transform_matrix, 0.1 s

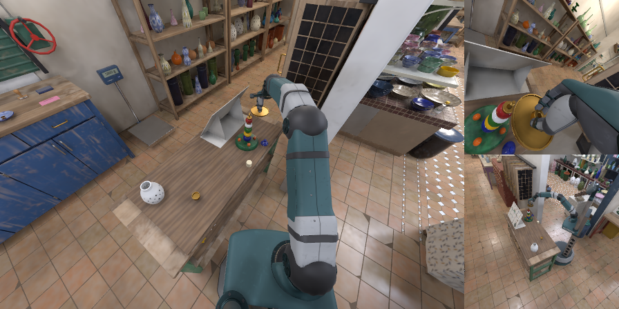R 791 115 309, 0 0 -100, 99 13 0, 16, tips 15 31 125, 21 61 125, 4 63 125. Base. Head 7 52. Camera 15 182 847, 61 7 -79, 12 -99 0
matrix: -0.135 0.991 0.003 0.791 0.991 0.135 0.001 0.115 0.000 0.003 -1.000 0.309; gripper: 0.016; thumb: 0.015 0.031 0.125; index: 0.021 0.061 0.125; middle: 0.004 0.063 0.125
base: 0.000 0.000 0.000
head: 0.119 0.903

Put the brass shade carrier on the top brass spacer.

matrix: -0.161 0.987 0.003 0.790 0.987 0.161 0.001 0.135 0.000 0.003 -1.000 0.309; gripper: 0.001; thumb: 0.017 0.055 0.116; index: 0.020 0.047 0.120; middle: 0.005 0.053 0.121
